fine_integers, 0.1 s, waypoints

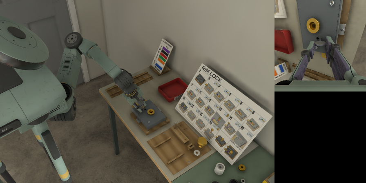R 589 -131 86, 37 -6 -93, -92 10 -38, 26. Base. Camera 21 -814 1106, 43 55 -72, 77 -63 -1
58895,-13125,8632,-19121,21349,-4334,2618,0,0,0

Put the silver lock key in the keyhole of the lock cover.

59050,-13251,8632,-19295,21522,-4104,2029,-33,3,-1
